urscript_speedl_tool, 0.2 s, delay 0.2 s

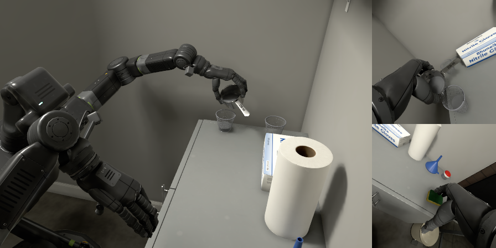R -123 480 403, 0 100 0, 97 0 -25, 96, tips 15 -12 123, 21 106 124, 4 106 125, -13 107 122, -28 104 102. L 167 497 956, 39 91 -10, -91 40 11, 66, tips 17 -7 124, 21 -87 125, 4 -89 125, -13 -87 122, -27 -83 109. Camera 1427, 0 54 84, 100 0 0

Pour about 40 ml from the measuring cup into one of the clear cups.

speedl(in_tool([0.000, 0.000, 0.000, 0.00, 0.00, 0.00]), a=5) # right
rq_move(0) # right
set_thumb([0.000, 0.000, 0.000]) # right
set_index([0.000, 0.000, 0.000]) # right
set_middle([0.000, 0.000, 0.000]) # right
set_ring([0.000, 0.000, 0.000]) # right
set_little([0.000, 0.000, 0.000]) # right
speedl(in_tool([0.000, 0.000, 0.000, 0.00, 0.00, 0.00]), a=5) # left
rq_move(119) # left
set_thumb([0.000, -0.005, 0.000]) # left
set_index([0.000, 0.005, 0.000]) # left
set_middle([-0.001, 0.005, 0.000]) # left
set_ring([0.000, 0.000, 0.000]) # left
set_little([0.000, 0.000, 0.000]) # left
